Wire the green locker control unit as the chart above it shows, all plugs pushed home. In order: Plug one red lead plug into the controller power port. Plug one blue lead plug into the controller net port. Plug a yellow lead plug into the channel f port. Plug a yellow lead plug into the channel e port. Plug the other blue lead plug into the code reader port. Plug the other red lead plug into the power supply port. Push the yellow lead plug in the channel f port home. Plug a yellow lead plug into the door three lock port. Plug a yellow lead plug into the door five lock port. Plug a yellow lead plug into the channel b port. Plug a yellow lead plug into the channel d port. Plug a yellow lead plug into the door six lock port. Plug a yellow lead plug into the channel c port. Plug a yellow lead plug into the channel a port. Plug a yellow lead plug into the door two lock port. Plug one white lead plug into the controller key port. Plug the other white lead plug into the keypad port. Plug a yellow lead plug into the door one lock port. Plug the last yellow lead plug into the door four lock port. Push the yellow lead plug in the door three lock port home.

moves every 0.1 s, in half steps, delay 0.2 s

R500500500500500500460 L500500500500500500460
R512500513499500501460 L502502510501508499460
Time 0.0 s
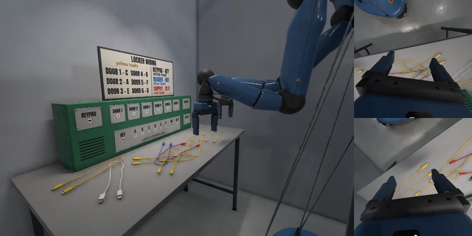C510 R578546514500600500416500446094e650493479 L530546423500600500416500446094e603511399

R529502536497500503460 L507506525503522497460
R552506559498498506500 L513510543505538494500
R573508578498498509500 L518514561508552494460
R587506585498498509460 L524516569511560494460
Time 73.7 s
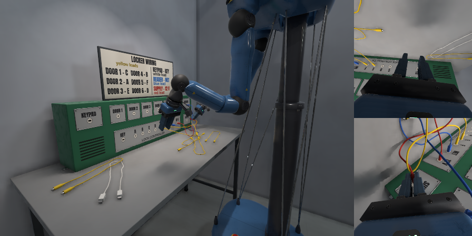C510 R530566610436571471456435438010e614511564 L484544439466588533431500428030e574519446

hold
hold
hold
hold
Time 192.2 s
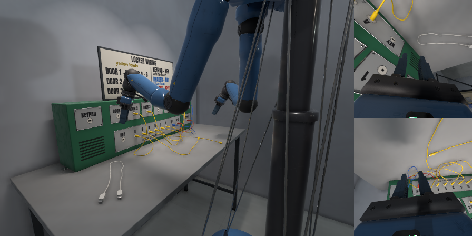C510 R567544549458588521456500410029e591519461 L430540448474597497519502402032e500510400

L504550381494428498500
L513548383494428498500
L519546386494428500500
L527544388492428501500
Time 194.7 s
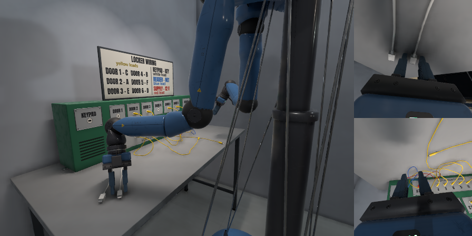C510 R567544549458588521456500410029e591519461 L448587378512592463595500532032e516518377

L500502500500500500469
hold
hold
hold
hold
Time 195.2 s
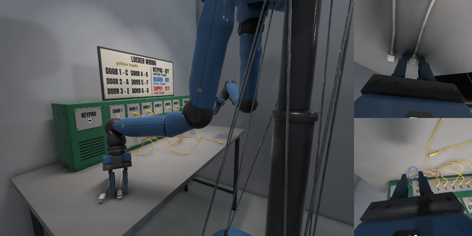C510 R567544549458588521456500410029e591519461 L448587378512592463595500532028e516518377

hold
hold
hold
L497474500500502500500
L493446505501506499500
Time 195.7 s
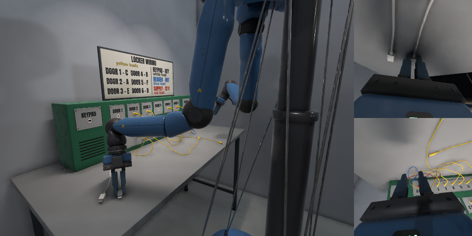C510 R568544549458588521456500410029e591519461 L449587378512592463595500532015e516518377

L484442524505526497500
L474452547510548495500
L470468561512560495500
L467482567514566496500
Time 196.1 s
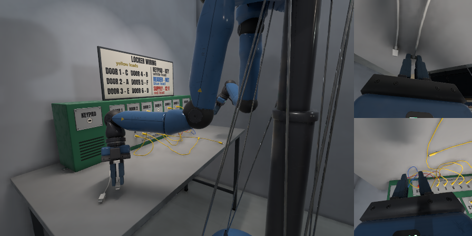C510 R567544549458588521456500410029e591519461 L446577382508593465598498518015e516518378

L469492568511566496500
L472494571511566496500
L476494572510566498500
L479492575510566501500
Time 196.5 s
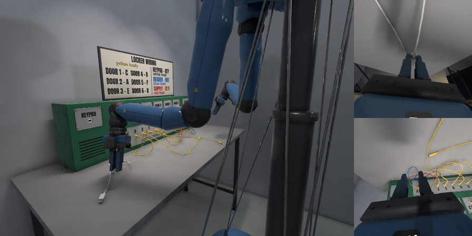C510 R567544549458588521456500410029e591519461 L440574395497596471596495474015e515517380

L481490576509568502500
L484490579507568501500
L487488582506566502500
L489488581504566504500
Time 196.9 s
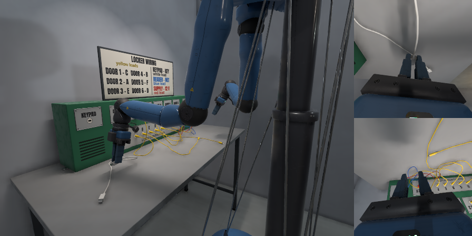C510 R567544549458588521456500410029e591519461 L435572411485597482571498429015e513517382

L494488583503568505500
L497486585503568508500
L498484587502566510500
L500482588502566510500
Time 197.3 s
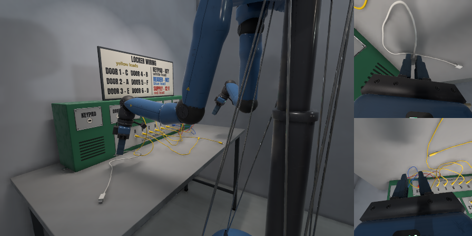C510 R567544549458588521456500410029e591519461 L432569432475597497520502402015e511516387

L503484591502566513500
L503486591502564513500
L498490587502558513500
L492496578502548513500
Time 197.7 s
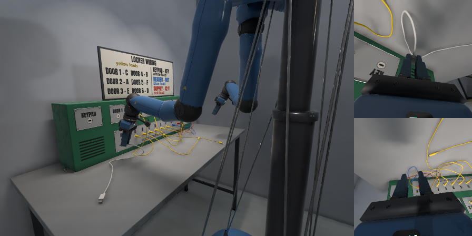C510 R567544549458588521456500410029e591519461 L432566452469594512469502405015e509515392

L485506556501530508500
L476514533
L482512514
L492504503
